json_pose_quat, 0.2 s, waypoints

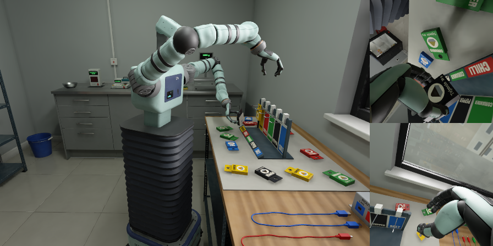R 566 12 431, 2 34 -94, 100 0 2, 34, tips 12 16 104, 18 63 105, 3 63 105. L 399 261 124, 95 -11 -29, 25 83 49, 51, tips 13 -7 104, 18 -70 105, 3 -70 105. Base. Camera 650 -1030 538, -41 85 -33, 90 43 0
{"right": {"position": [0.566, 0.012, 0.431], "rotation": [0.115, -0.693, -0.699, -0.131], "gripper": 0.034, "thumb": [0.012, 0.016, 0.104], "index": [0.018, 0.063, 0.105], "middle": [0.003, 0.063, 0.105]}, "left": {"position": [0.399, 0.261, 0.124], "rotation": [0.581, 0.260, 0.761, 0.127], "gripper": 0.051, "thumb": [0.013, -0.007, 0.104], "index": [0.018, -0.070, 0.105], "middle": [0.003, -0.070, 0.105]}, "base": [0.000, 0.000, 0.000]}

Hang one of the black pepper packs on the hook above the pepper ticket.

{"right": {"rotation": [0.115, -0.693, -0.699, -0.132], "index": [0.018, 0.062, 0.105]}, "left": {"position": [0.415, 0.238, 0.128], "rotation": [0.594, 0.180, 0.775, 0.117], "gripper": 0.036, "thumb": [0.014, -0.020, 0.104], "index": [0.018, -0.061, 0.104], "middle": [0.003, -0.065, 0.105]}}
